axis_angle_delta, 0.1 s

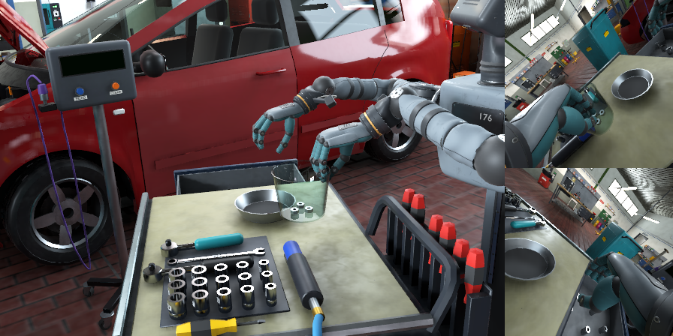R 334 -474 260, 36 -9 -93, 90 -24 37, 41, tips 15 19 124, 21 75 125, 4 75 125, -13 76 122, -27 77 109. L 403 -157 289, 24 -17 -96, -75 60 -30, 0, tips 17 -38 124, 22 -56 126, 4 -48 123, -12 -49 122, -27 -51 109. Camera 1063 644 687, -48 -81 -34, -85 53 -6

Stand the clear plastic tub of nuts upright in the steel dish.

right position: 0.0 0.0 0.0; rotation: 0.69 0.46 0.57 0.1; gripper: 4.2; thumb: 0.0 0.0 0.0; index: 0.0 -0.1 0.0; middle: 0.0 0.0 0.0; ring: 0.0 -0.1 0.0; little: 0.0 0.0 0.0
left position: -0.1 -5.1 -0.4; rotation: -0.04 -0.09 -0.99 9.0; thumb: -0.1 -1.6 -0.6; index: -0.1 1.1 -0.5; middle: 0.0 0.1 -0.1; ring: 0.0 0.2 -0.1; little: 0.1 0.1 -0.1
